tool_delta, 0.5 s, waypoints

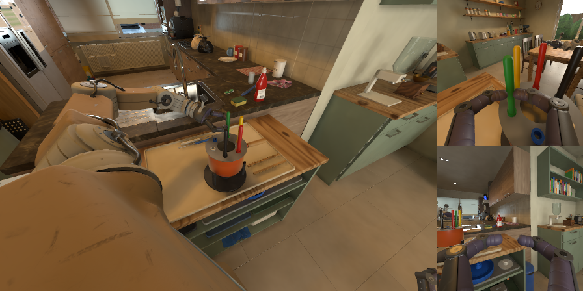R 419 366 56, 5 -24 97, 100 6 -4, 23, tips 0 -20 130, 0 19 130. L 41 351 499, 90 26 -34, -35 1 -94, 8, tips 0 13 131, 0 -11 130. Base. Head 50 42. Camera 591, 0 67 74, 100 0 0

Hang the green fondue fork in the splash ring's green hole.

R500500500500500500500t500500500i500500500 L500500500500500500507t500504500i500495500 E499500
